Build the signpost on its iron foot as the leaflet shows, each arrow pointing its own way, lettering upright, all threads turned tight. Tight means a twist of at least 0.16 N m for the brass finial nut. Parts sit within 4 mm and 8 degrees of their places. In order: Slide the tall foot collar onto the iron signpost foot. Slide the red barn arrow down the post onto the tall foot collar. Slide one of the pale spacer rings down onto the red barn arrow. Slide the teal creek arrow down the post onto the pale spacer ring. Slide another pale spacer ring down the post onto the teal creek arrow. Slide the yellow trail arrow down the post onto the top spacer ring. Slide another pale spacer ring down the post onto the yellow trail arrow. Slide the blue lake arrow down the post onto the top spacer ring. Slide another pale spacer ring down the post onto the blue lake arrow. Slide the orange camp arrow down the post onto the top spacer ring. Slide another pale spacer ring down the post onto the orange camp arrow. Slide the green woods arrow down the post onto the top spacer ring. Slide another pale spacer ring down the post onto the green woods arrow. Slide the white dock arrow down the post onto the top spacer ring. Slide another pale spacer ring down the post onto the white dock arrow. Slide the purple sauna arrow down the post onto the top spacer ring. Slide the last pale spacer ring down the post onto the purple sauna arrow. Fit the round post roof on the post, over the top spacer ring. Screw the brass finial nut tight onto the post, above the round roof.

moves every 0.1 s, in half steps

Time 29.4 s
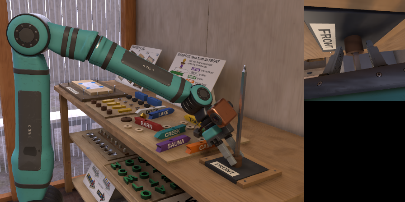C515 R569611479554574460560500580058

hold
R493494503
R476478520
R453458544
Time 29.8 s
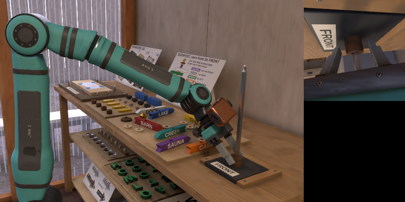C515 R568611479554574460560500580058

R428446578501500502500
R409446602501502502500
R399456619502504506500
R395466626504506505500
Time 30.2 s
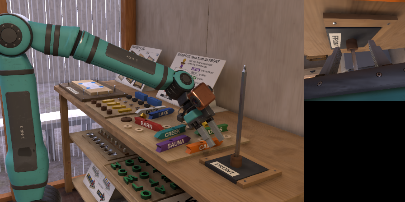C515 R553602496553574459561500579058

R393474630506508509500
R394478631508508508497
R393482632508508509500
R395484633508508509495
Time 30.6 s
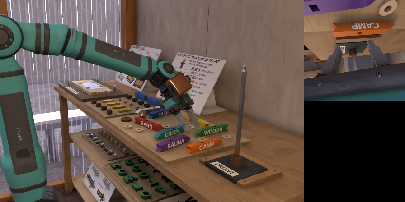C515 R536598518548578459565500576050

R395488634509508509500
R396492634509508509496
R397494635509510511500
R395496635510510511500
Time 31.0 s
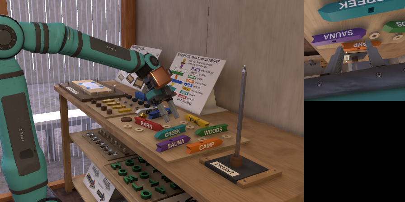C515 R521597537544581460568499573046

R396498635510510511500
R396502634509508509500
R395506636509508509500
R397508636509508509500
